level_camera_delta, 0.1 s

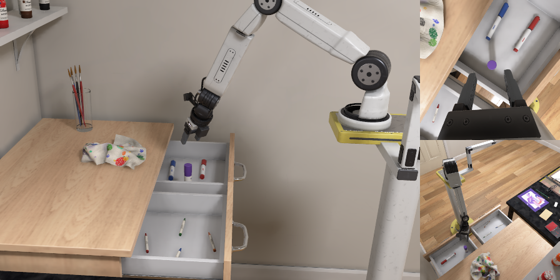R -48 636 1508, -30 87 40, 80 0 60, 44. Camera 1490, 1 39 92, 100 -2 0

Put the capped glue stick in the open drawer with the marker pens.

done
